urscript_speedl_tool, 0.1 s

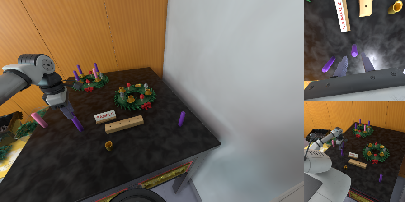R -377 340 344, -1 100 0, 49 0 -87, 41. Base. Head -18 38. Camera 470, 0 62 79, 100 0 0

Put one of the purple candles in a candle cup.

speedl(in_tool([0.001, 0.001, 0.112, 0.00, 0.00, 0.00]), a=5)
rq_move(160)
set_base([0.000, 0.000, 0.00])
set_head([0.00, 0.00])
